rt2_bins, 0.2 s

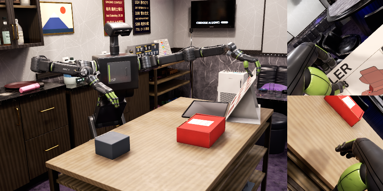R 415 -182 130, 6 5 -100, 70 71 8, 96, tips 15 -12 123, 21 106 124, 4 106 125, -13 106 122, -28 104 102. L 608 694 251, 28 19 -94, -79 -51 -34, 12, tips 15 -28 124, 21 -58 125, 4 -52 125, -12 -51 122, -28 -55 109. Base. Camera 1978 -638 592, -89 38 -25, 40 91 -3

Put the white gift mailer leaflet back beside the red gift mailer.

0 128 128 128 128 128 128 0 128 128 128 128 128 128 128 128 128 128 128 128 128 128 128 128 128 128 129 128 130 255 129 121 125 128 132 126 128 130 127 128 128 128 128 129 128 128 128 128
